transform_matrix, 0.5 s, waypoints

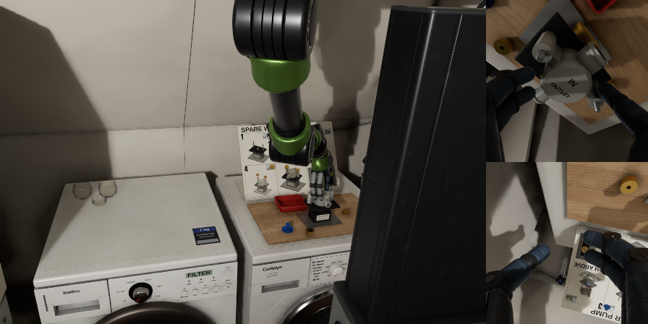R 617 -302 172, 66 -10 -74, -18 94 -29, 35, tips 0 -27 145, 12 25 147, -12 26 147. L 619 -112 123, -11 -13 -98, 78 -63 0, 67, tips 0 43 145, 12 -42 147, -12 -42 147. Base. Camera -576 375 772, 91 -15 -40, -15 -99 3
right matrix: -0.727 -0.177 0.664 0.617 -0.323 0.941 -0.103 -0.302 -0.606 -0.289 -0.741 0.172; gripper: 0.035; thumb: 0.000 -0.027 0.145; index: 0.012 0.025 0.147; middle: -0.012 0.026 0.147
left matrix: 0.619 0.777 -0.113 0.619 0.766 -0.630 -0.133 -0.112 -0.174 -0.004 -0.985 0.123; gripper: 0.067; thumb: 0.000 0.043 0.145; index: 0.012 -0.042 0.147; middle: -0.012 -0.042 0.147
base: 0.000 0.000 0.000

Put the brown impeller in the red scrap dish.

right matrix: -0.727 -0.177 0.664 0.618 -0.323 0.941 -0.104 -0.302 -0.606 -0.290 -0.741 0.172; thumb: 0.000 -0.026 0.145; index: 0.012 0.026 0.147
left matrix: 0.619 0.778 -0.110 0.619 0.766 -0.629 -0.133 -0.112 -0.173 -0.002 -0.985 0.113; gripper: 0.061; thumb: 0.000 0.039 0.145; index: 0.012 -0.040 0.147; middle: -0.012 -0.040 0.147
